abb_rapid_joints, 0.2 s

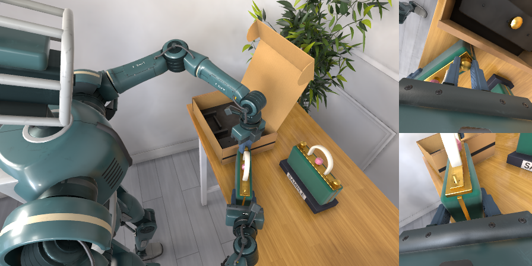R joints 43 48 -66 96 -51 27 -77, 494 -68 53, 31 90 -30, 94 -33 0, 52. L joints 102 16 -111 73 -73 77 164, 542 75 120, 0 0 -100, 93 37 0, 21. Torso joints 487. Base. Camera 285 -415 777, 12 67 -73, 98 -21 -2
T_ROB_R: MoveAbsJ [42.9,48.2,-66.1,96.2,-50.7,27.0,-77.0], vmax, fine, tool0;
T_ROB_R: g_MoveTo 51.8;
T_ROB_L: MoveAbsJ [102.3,16.0,-111.3,72.6,-73.0,76.7,164.4], vmax, fine, tool0;
T_ROB_L: g_MoveTo 21.3;
Set_torso [487.2];
Set_base [0.0,0.0,0.0];

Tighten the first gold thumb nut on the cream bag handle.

T_ROB_R: MoveAbsJ [42.8,48.0,-66.4,96.0,-50.8,27.2,-77.0], vmax, fine, tool0;
T_ROB_R: g_MoveTo 41.9;
T_ROB_L: MoveAbsJ [102.3,15.9,-111.3,72.5,-73.0,76.7,164.3], vmax, fine, tool0;
T_ROB_L: g_MoveTo 0.0;
Set_base [-0.1,0.0,0.0];
